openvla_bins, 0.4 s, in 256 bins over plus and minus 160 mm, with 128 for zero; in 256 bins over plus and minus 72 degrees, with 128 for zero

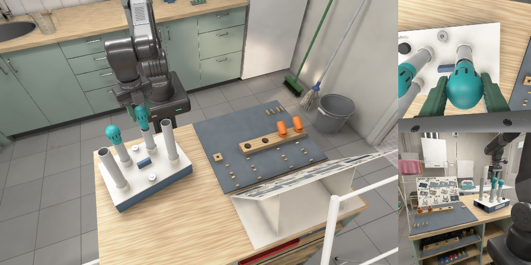R -193 -60 788, 5 67 74, 84 -43 32, 42. Base. Camera 800, -5 -67 -74

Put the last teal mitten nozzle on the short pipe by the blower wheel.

129 134 134 128 128 128 68 128 128 128
